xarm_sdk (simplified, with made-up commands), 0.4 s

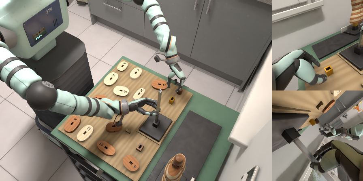R 650 3 136, 100 5 4, -4 100 -4, 10, tips 12 27 104, 18 50 105, 4 50 106. L 637 181 83, 0 -46 -89, -100 0 0, 17, tips 13 -19 104, 13 -60 105, 5 -36 62. Base. Camera 856 -448 983, -32 48 -82, 83 55 -1
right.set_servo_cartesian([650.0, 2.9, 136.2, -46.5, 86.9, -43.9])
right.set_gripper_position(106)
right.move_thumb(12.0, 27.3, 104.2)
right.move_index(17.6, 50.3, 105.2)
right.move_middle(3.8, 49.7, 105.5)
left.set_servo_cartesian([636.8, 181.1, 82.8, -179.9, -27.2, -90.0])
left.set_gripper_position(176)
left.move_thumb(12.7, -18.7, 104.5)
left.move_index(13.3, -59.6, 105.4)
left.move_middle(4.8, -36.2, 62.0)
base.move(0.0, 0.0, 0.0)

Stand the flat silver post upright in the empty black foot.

right.set_servo_cartesian([650.5, 2.7, 135.2, -47.6, 86.9, -44.9])
right.set_gripper_position(0)
right.move_thumb(11.8, 29.2, 104.3)
right.move_index(17.6, 49.3, 105.2)
right.move_middle(3.8, 48.7, 105.5)
left.set_servo_cartesian([639.0, 176.9, 78.7, -179.9, -27.2, -90.0])
left.set_gripper_position(178)
left.move_thumb(12.4, -18.5, 104.1)
left.move_index(13.2, -59.7, 105.4)
left.move_middle(4.8, -36.1, 62.3)
base.move(0.0, -0.1, 0.0)
